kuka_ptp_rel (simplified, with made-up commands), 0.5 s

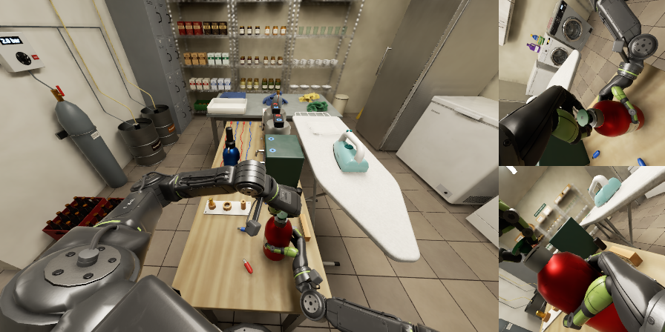R joints 51 19 -113 91 119 55 30, 424 111 112, 22 97 -9, 98 -22 0, 96, tips 15 -16 120, 21 98 126, 4 91 125, -12 91 121, -27 92 108. L joints 53 46 -54 130 55 -78 -2, 414 110 243, 29 17 -94, -39 92 5, 14, tips 16 -26 124, 16 -67 125, 7 -44 67, -10 -41 59, -21 -41 53. Torso joints 452. Base. Head 30 39. Camera 97 44 692, 67 39 -63, 50 -87 0

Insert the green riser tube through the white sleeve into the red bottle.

R: GRIP(93.2)
L: PTP_REL {A1 -0.66, A2 0.16, A3 -0.31, A4 -0.30, A5 -0.55, A6 0.71, A7 -0.30}
L: GRIP(19.2)
L: SET_thumb({thumb_x 0.1, thumb_y 9.3, thumb_z 0.9})
L: SET_index({index_x -0.3, index_y -7.7, index_z 0.5})
